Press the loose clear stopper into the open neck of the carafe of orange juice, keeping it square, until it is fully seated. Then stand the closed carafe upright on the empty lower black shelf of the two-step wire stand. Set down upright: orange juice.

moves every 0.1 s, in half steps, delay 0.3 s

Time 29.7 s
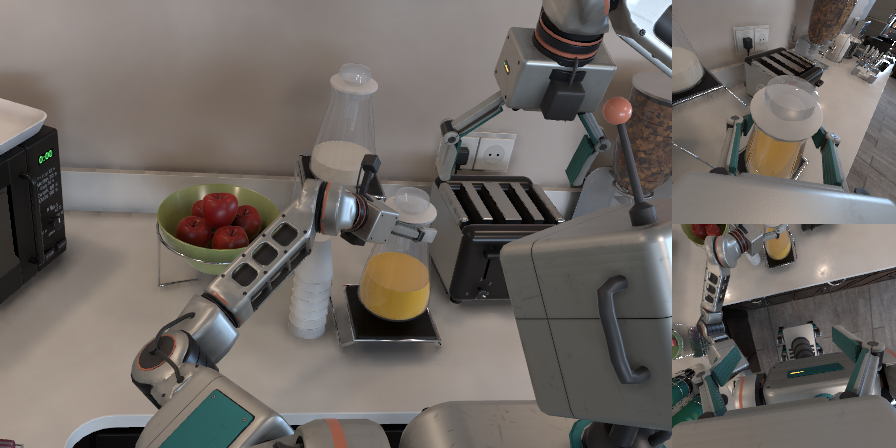C532 R560606450497597524599500513144e632587420 L554692556564544562570500428084e466697453

L498506498
L500514496
L500522496
L500522496
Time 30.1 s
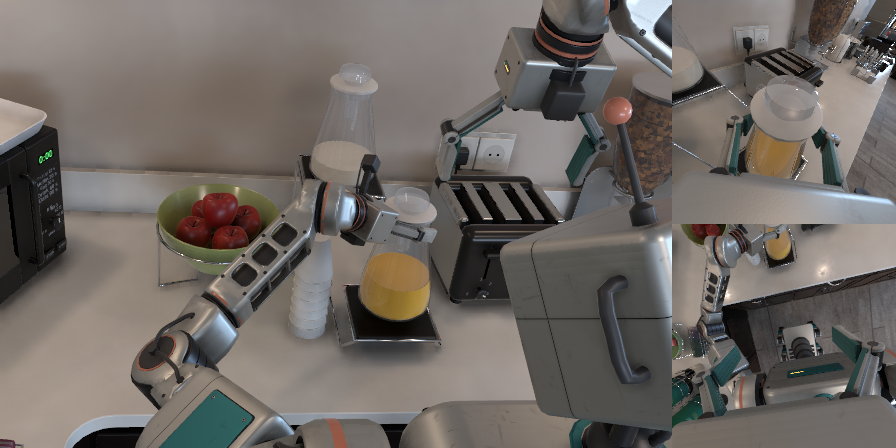C532 R560606450497597524599500513144e632587420 L554692556565544562570499428084e466698453

L500518496
L500512496
hold
hold
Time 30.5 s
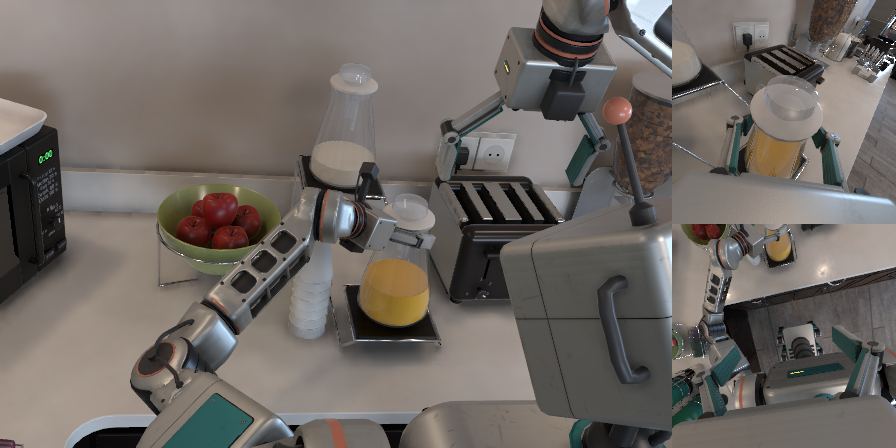C532 R560606450497597524599500513144e632587420 L554697556565544562570499428084e466700452

hold
L498500498500500500540
L500504500500500500540
L500504500500500500540
